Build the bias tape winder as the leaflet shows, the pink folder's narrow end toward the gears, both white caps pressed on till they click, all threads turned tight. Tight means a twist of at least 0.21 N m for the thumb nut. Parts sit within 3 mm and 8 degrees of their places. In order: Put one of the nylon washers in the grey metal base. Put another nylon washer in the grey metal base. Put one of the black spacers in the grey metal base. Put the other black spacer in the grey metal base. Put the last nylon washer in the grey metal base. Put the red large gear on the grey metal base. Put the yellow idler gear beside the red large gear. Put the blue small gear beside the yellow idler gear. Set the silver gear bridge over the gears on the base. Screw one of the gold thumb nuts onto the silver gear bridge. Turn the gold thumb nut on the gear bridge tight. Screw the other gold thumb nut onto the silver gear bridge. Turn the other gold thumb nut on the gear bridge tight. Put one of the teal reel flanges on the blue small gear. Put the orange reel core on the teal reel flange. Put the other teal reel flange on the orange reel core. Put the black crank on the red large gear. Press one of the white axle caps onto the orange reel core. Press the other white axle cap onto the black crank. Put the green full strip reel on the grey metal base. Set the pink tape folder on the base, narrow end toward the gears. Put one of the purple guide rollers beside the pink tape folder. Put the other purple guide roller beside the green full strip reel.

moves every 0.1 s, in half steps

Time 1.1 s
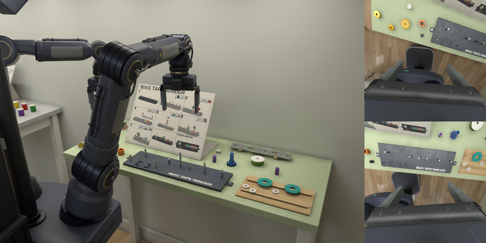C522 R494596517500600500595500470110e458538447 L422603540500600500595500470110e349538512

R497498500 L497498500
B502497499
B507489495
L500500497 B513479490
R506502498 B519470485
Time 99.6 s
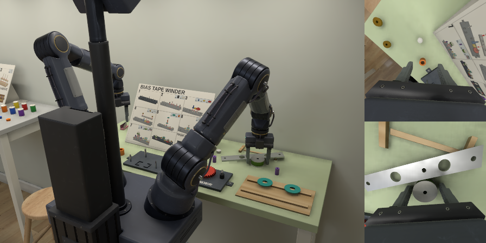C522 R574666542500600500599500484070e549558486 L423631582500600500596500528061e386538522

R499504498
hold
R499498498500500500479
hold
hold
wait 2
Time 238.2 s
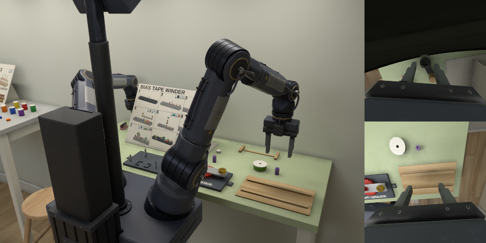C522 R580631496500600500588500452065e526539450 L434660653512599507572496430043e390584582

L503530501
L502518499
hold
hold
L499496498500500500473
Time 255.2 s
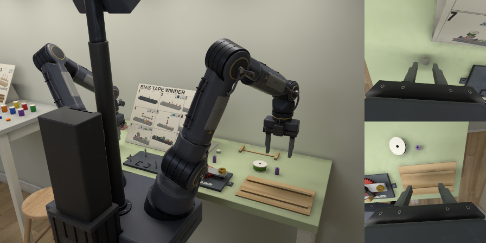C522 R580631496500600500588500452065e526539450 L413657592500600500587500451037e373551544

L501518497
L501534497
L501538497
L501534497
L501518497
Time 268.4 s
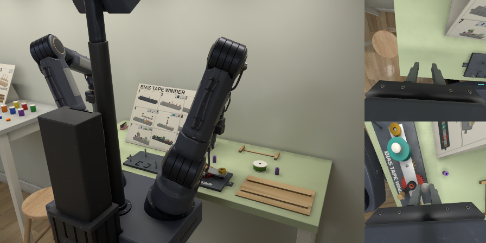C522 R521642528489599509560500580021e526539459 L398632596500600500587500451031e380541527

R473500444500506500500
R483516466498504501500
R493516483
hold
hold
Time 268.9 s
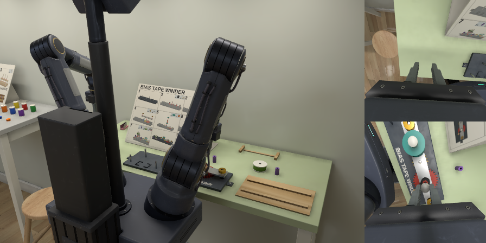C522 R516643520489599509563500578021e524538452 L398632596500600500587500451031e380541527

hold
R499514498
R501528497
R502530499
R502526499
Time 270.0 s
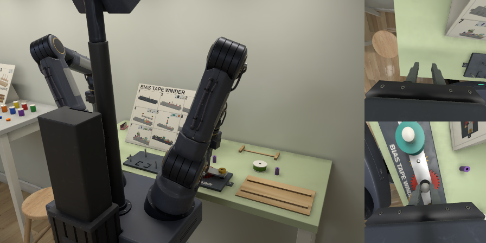C522 R517652520489599509563500578021e527539459 L398632596500600500587500451031e380541527

R501504497
R501508497
R501512497
R501514497
R501504497
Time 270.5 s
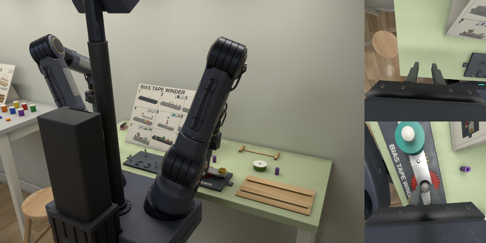C522 R517653520489599509563500578021e527539460 L398632596500600500587500451031e380541527

R501496497
R501494497
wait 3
R501494497500500500510
hold
hold
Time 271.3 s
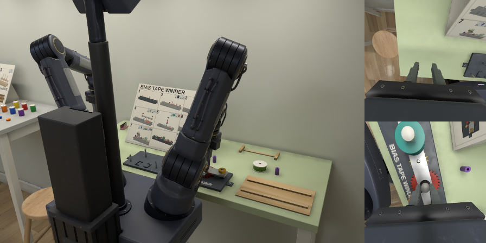C522 R517653520489599509563500578021e527539460 L398632596500600500587500451031e380541527

hold
hold
hold
hold
hold
R499478498
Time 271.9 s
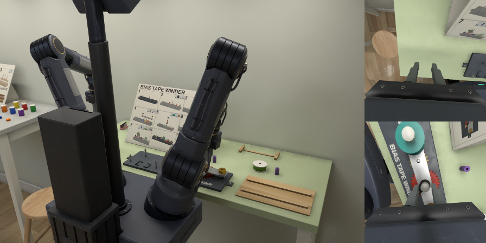C522 R517652520489599509563500578031e527539459 L398632596500600500587500451031e380541527

R504458500500502500540
R527452503499518498540
R550462509498536496540
R566480512496546497540
R571496513496550497540
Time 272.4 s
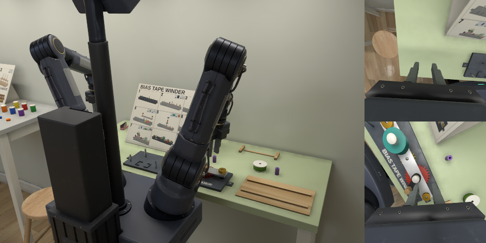C522 R526643522493599509579500562031e525538453 L398632596500600500587500451031e380541527

R574506514495552496540
R576508513495552496536
R574510514496552497500
R573510512495552498500
R570510511495550498500
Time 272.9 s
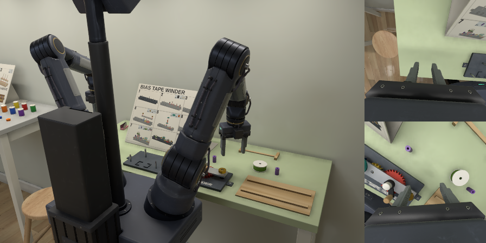C522 R546645526498600506599500517072e529540462 L398632596500600500587500451031e380541527

R570510511495550498500
R570510511496552500500
R571510513496552500500
R570514511496550500500
R563520511497546499500
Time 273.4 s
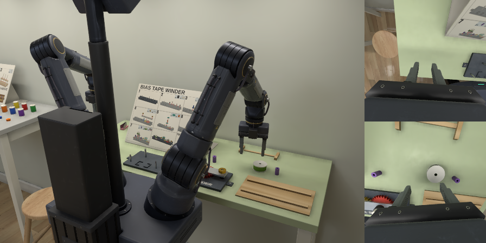C522 R566648530500600501595501468072e534544474 L398632596500600500587500451031e380541527

R548526508497534499500
R530530504498520501500
R512518500500508500500
R504506498
hold
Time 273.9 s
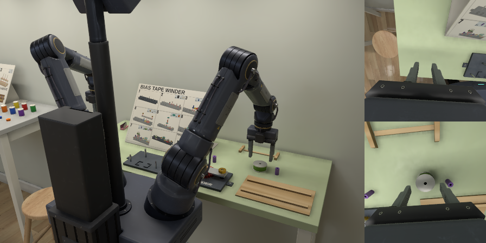C522 R573654531500600500588500452072e538548480 L398632596500600500587500451031e380541527

hold
R500516500
R500532500
R499538498
R499536498
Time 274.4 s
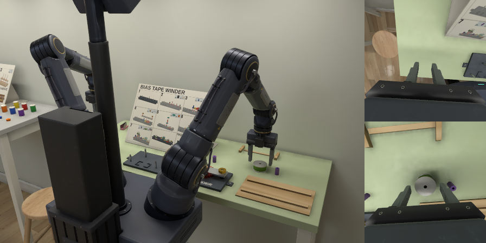C522 R573660531500600500588500452072e540550483 L398632596500600500587500451031e380541527

R499532498
R499530498
R499516498
hold
hold
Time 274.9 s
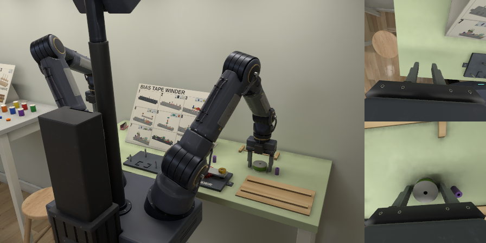C522 R573666531500600500588500452072e542552486 L398632596500600500587500451031e380541527

R499498498500500500477
hold
hold
hold
hold
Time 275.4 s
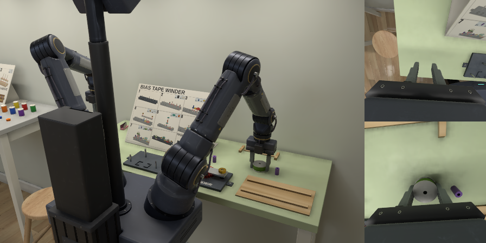C522 R573666531500600500588500452052e542552486 L398632596500600500587500451031e380541527

hold
hold
R501500497500500500496
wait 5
R497478499500500500492
R491458500
R473444506
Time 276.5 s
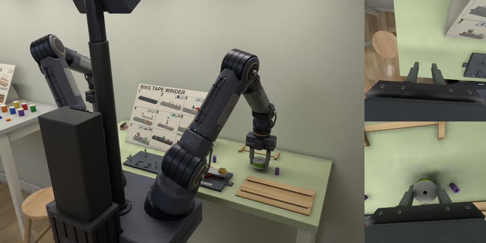C522 R572660532500600500588500452052e540550484 L398632596500600500587500451031e380541527

R452442508
R432452513
R416466517
R405478518
R401484518
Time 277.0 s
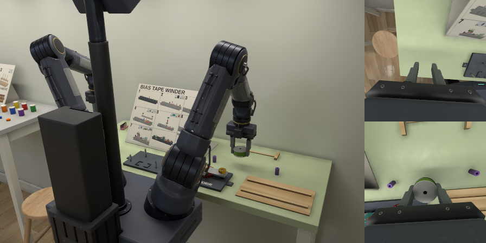C522 R551650536500600500588500452052e531543479 L398632596500600500587500451031e380541527

R397486520
R400486521
R401486520
R401486518e463490511
R399486519
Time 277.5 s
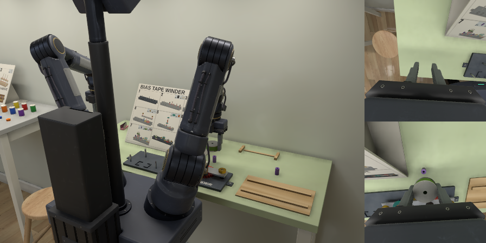C522 R523647542500600500588500452052e521540480 L398632596500600500587500451031e380541527

R399486519
R399486519
R401484518
R401484518
R401486520
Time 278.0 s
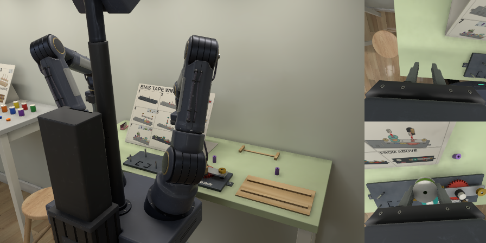C522 R495643548500600500588500452052e511539485 L398632596500600500587500451031e380541527

R401486520
R401486518
R399486519
R401486518
R409494518
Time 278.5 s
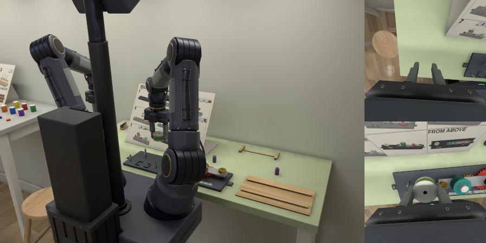C522 R468640554500600499588500452052e498541493 L398632596500600500587500451031e380541527

R421504514
R433518512
R450532509
R471540505
R488538500
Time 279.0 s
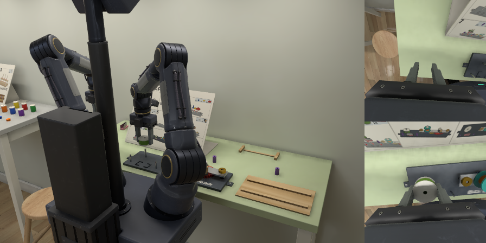C522 R454647557500600499588500452052e488545500 L398632596500600500587500451031e380541527

R498524496
R501506497
hold
hold
R501510497
R501520497
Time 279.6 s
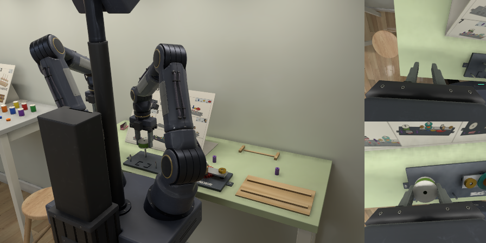C522 R454650557500600500588500452052e487547502 L398632596500600500587500451031e380541527

R501522497
R500518500
R501526497
R501538497
R501540497
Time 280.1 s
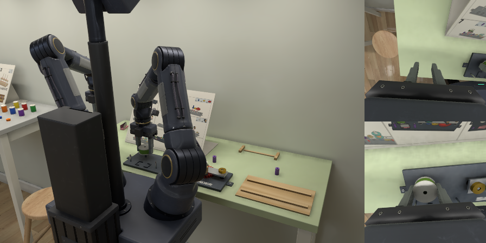C522 R454658557500600500588500452052e485549506 L398632596500600500587500451031e380541527

R501534497
R499518498
hold
hold
R501498497500500500514
hold
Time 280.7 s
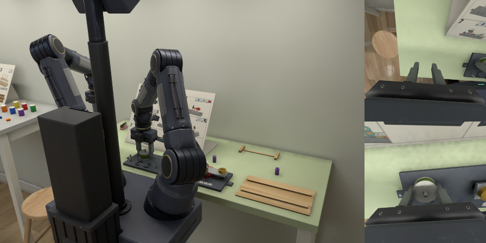C522 R454663557500600500588500452052e484551508 L398632596500600500587500451031e380541527

hold
hold
hold
hold
R501478497 L506504515502496499509
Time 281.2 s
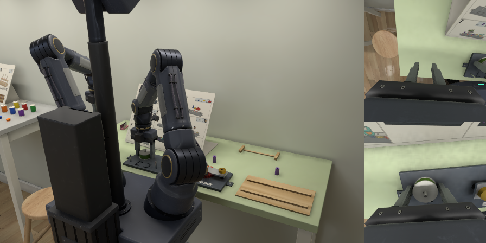C522 R454662557500600499588500452066e484551508 L398632597500600500588500452031e380541527

R501454497 L513510536502494499500
R505434497 L519520558500492500500e470538569
R514424492 L526526575500490500500e470552590
R536432482 L529528585500488500500
R560448469 L531528588500488500500
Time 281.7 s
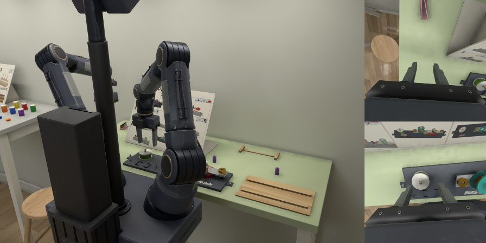C522 R459645555500600500588500452066e490544499 L404638616501600499592499460040e374552546

R584466458 L531530588501488502500
R591480454 L530530587503488501500
R596486451 L529530589502488499500
R596486451 L527530586502490499500
R596488451 L523530574503490501500
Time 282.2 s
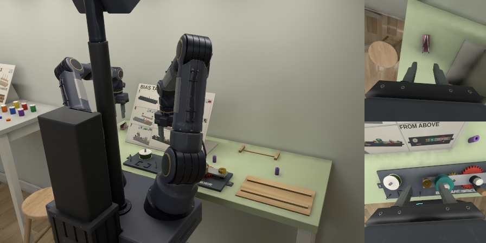C522 R485640543499600500588500452066e506538483 L412647640501600499595499470040e380568569

R598488450 L519530560503492501500
R596488451 L512530539
R595488452 L506530519503498501500e508532523
R596488451 L502518508
R595488452
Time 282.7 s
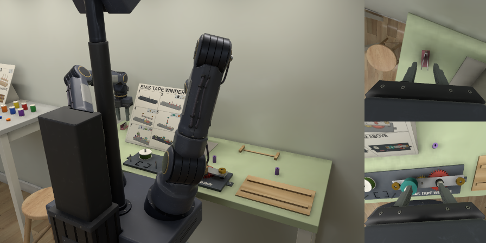C522 R511637530499600500588500452066e518537466 L414655648500600500596500473040e385578577

R598488450 L501498497500500500500
R595488452 L501498497
R596488451
R597488453
R597488453
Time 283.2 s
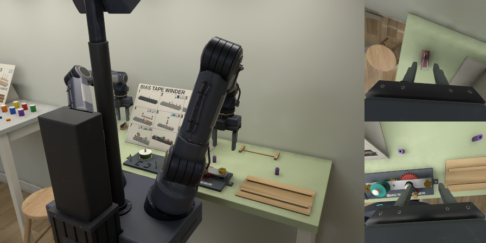C522 R537634517499600500588501452066e522538451 L414655648500600500596500473040e385579578

R596488454
R596488454
R595488452
R595488452
R589488455
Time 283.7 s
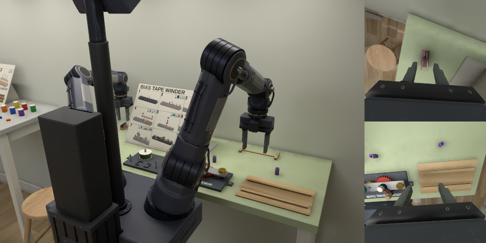C522 R564631504499600500588500452066e523538447 L414655648500600500596500473040e385579578

R570494466
R543500479
R523502487
hold
hold
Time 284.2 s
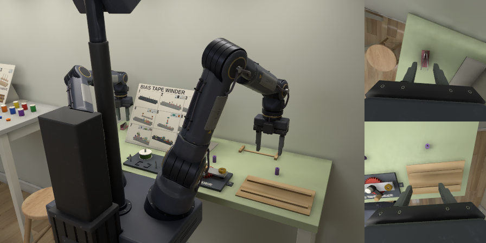C522 R572631500500600500588500452066e524538449 L414655648500600500596500473040e385579578

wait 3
L499498498
hold
hold
L500514500
L500530500
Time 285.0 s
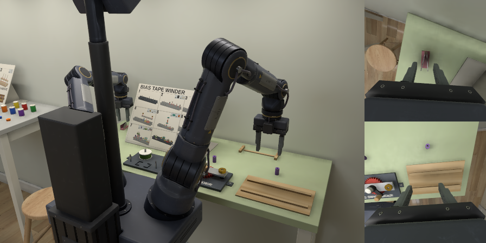C522 R572631500500600500588500452066e524538449 L414657649500600500596500473040e385579578

L500536500
L499534498
L499530498
L499526498
L499516498
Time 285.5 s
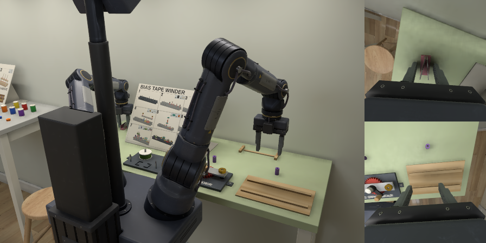C522 R572631500500600500588500452066e524538449 L414666649500600500596500473040e385583580

hold
hold
L499496498502500499476
hold
L501498497500500500500
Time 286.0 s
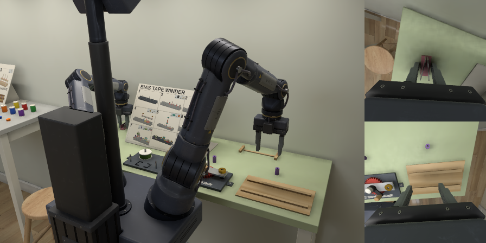C522 R572631500500600500588500452066e524538449 L414666649500600501596500473031e385583580

hold
hold
hold
hold
L499500498500500500490
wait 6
L497478495500502500500
L492458486500506500500
L480452461500516500500
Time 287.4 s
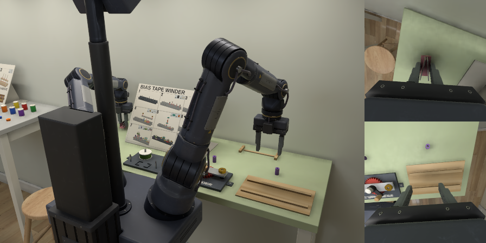C522 R572631501500600500588500452066e524538449 L414662648500600500596500471023e384580578

L465460437500526500500
L457472423500532500500e447448442
L456484417500536500500
L461492417498538501500
L465492416497538499500
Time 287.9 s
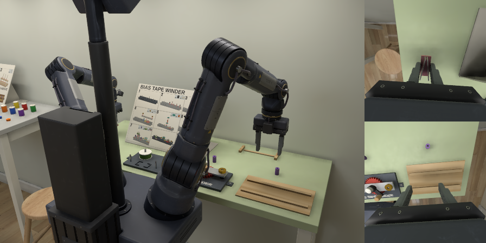C522 R572631500500600500588500452066e524538449 L403655628500600501583501444023e372566562

L480492418499536498500
L494494419500536500500
L514494422498536501500
L530492422500536500500e502470458
L542492424500536500500
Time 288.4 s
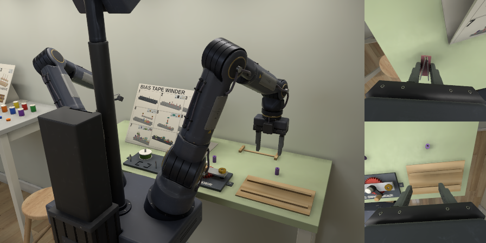C522 R572631500500600500588500452066e524538449 L404654606500600501558500419023e370555547

L551494424500536500500
L558494422500536500500
L557492425500536500500
L557492425497536499500
L557494425497536499500
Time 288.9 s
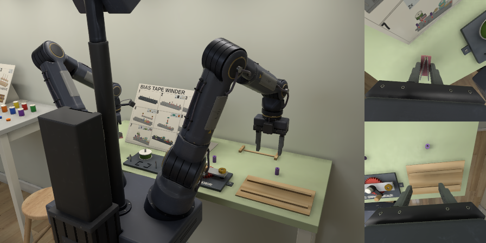C522 R572631500500600500588500452066e524538449 L419652585500600500527500404023e374548540

L558494422500538500500
L556494423500538500500e509490488
L556494423499536498500e507496496
L556494423499536498500
L558492422500538500500
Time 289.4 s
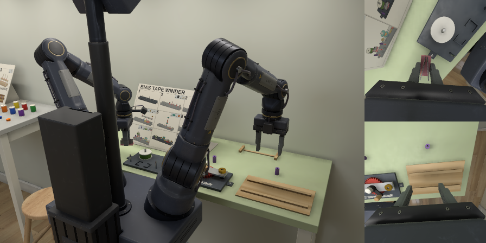C522 R572631500500600500588500452066e524538449 L433651567500600500495500400023e378545537

L557494425500538500500
L557496425499536498500
L553500427497534499500
L547510435497530499500
L541522445499526498500
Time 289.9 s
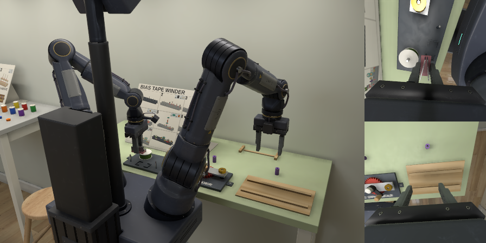C522 R572631500500600500588500452066e524538449 L449651545500600500459500409023e385548548

L525534463500516500500e545528564
L513538482500508500500
L505524493
hold
hold
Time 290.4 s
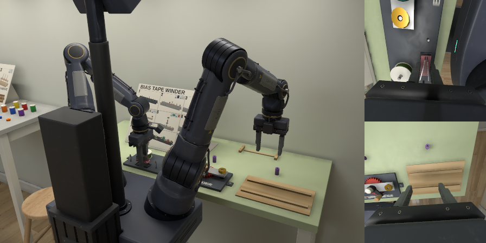C522 R572631500500600500588500452066e524538449 L453658540500600500452500412023e393553559

L497500499
hold
hold
L499508498
L499520498
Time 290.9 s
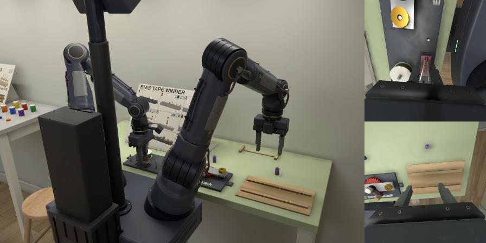C522 R572631500500600500588500452066e524538449 L453659540500600500452500412023e393554559

L499522498
L499516498
hold
L499502498
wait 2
L497500499500500500510
